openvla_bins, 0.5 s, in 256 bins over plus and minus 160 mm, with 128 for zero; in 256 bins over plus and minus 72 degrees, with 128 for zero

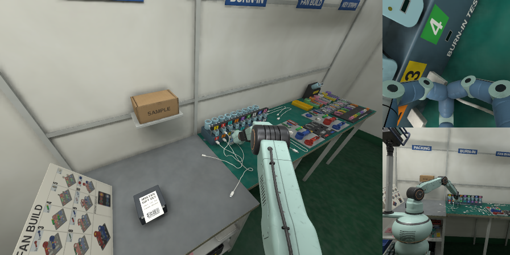R 299 81 1071, -12 17 98, 30 94 -13, 0, tips 0 -6 132, 7 4 134, -7 4 134. Base. Camera 731, 0 -81 -59

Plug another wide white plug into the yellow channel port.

128 128 128 128 128 128 0 128 124 129 132 130 130 125 130 130 128 128 128
